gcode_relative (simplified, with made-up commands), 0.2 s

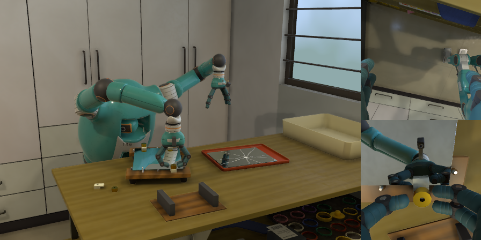R 654 -136 65, 2 -1 -100, 51 86 0, 29, tips 0 -24 129, 12 22 131, -12 22 131. L 270 450 171, -1 0 -100, 0 -100 0, 126, tips 0 75 145, 12 -74 147, -12 -74 147. Base. Camera 1829 -1001 640, -77 59 -26, 61 79 0

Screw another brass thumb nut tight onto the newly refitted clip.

T1 G91 G1 X-1.6 Y2.6 Z-0.1 A0.0 B0.0 C0.0 S28.9
